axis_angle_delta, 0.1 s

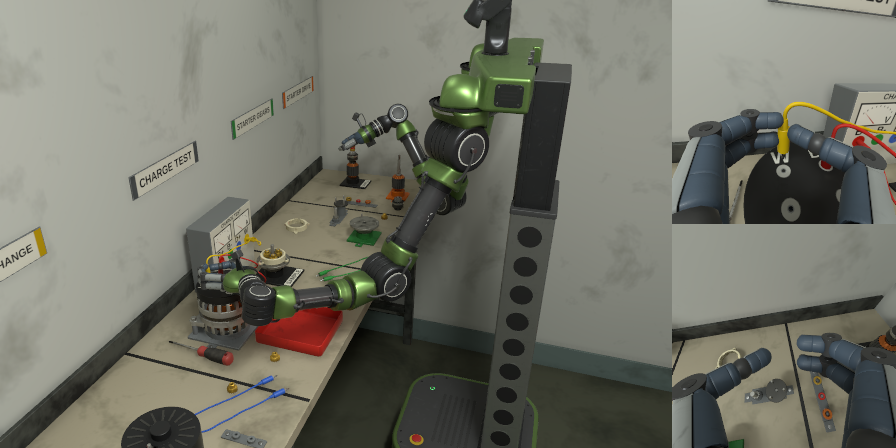R 581 -326 258, 83 -9 -54, -10 -99 0, 24, tips 0 -21 129, 12 21 131, -12 20 131. L 652 514 201, 99 -17 1, -17 -98 -6, 5, tips 0 12 128, 12 -9 130, -12 -11 130. Base. Camera -120 1607 964, 32 -84 -44, -94 -35 -2

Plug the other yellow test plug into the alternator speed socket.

right rotation: 1.00 -0.03 -0.02 0.1; gripper: 2.5; thumb: 0.0 0.1 0.0; index: 0.0 0.0 0.0; middle: 0.0 0.0 0.0
left position: -0.1 -0.2 0.1; gripper: 0.0; thumb: 0.0 -0.9 -0.5; index: 0.0 0.6 -0.4; middle: 0.0 0.9 -0.5
base: 0.0 0.0 0.0
